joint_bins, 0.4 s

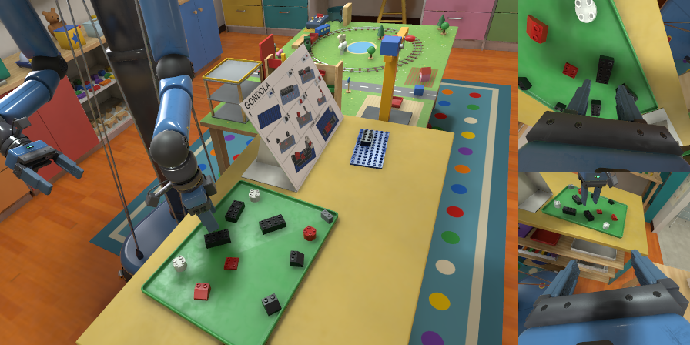R joints -1 -15 108 55 -72 81, 417 -38 193, 33 78 -53, 92 -15 35, 94. L joints 10 9 84 -10 -93 96, 471 327 93, -5 16 -98, -95 -30 0, 47. Torso joints 788. Base. Camera 1035 551 709, -76 -12 -64, -6 99 -12

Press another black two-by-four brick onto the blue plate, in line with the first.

128 128 131 127 127 131 255 128 128 132 128 125 127 128 117 128 128 128
